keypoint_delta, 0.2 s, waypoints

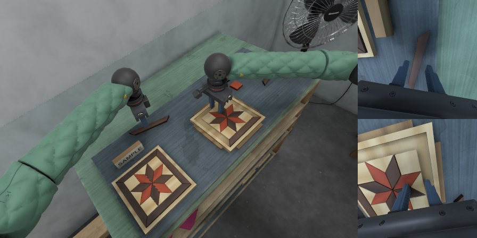R 74 616 512, 1 100 0, -67 1 75, 33. L -219 594 459, 0 100 0, -41 0 91, 37. Camera 668, -10 79 60, 99 13 0

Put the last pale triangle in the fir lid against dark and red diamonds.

R500500500506499493493500507 L500500500
